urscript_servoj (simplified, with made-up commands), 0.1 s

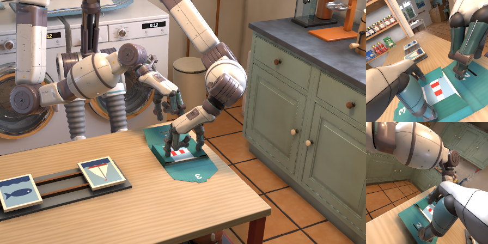R joints 32 14 -49 125 -3 -79 30, 527 126 85, 21 10 -97, 88 42 24, 52, tips 20 9 153, 21 108 155, 8 54 93. L joints 53 27 -33 85 76 -90 -56, 669 117 39, -12 0 -99, -1 100 0, 60, tips 21 -3 153, 21 -113 155, 9 -54 92. Torso joints 522. Base. Camera 2025 -499 937, -80 36 -47, 39 92 4
right: servoj([0.5555, 0.2368, -0.8599, 2.1798, -0.0545, -1.3791, 0.5169])
right: rq_move(145)
right: set_thumb([0.020, 0.009, 0.153])
right: set_index([0.021, 0.108, 0.155])
right: set_middle([0.008, 0.054, 0.093])
left: servoj([0.9234, 0.4783, -0.5841, 1.4913, 1.3256, -1.5635, -0.9697])
left: rq_move(126)
left: set_thumb([0.021, -0.003, 0.153])
left: set_index([0.021, -0.113, 0.155])
left: set_middle([0.009, -0.054, 0.092])
set_torso([0.522])
set_base([0.000, 0.000, 0.0000])

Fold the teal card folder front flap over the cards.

right: servoj([0.5185, 0.2880, -0.8765, 2.2197, -0.0485, -1.3020, 0.5044])
right: rq_move(136)
right: set_thumb([0.023, 0.006, 0.153])
right: set_index([0.021, 0.110, 0.155])
left: servoj([0.9216, 0.4774, -0.5854, 1.4890, 1.3248, -1.5625, -0.9710])
left: rq_move(124)
left: set_thumb([0.021, -0.003, 0.154])
left: set_index([0.022, -0.113, 0.155])
